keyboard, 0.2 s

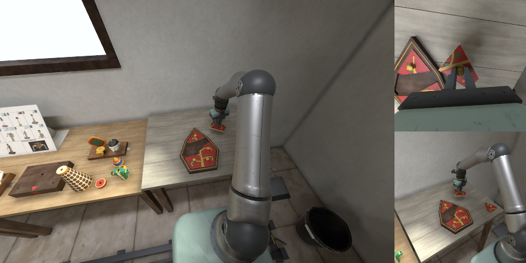R 132 641 636, 0 100 0, 93 0 37, 17. Camera 733, 0 75 66, 100 0 0

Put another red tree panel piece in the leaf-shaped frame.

> a21 r2 s19 q15 x17
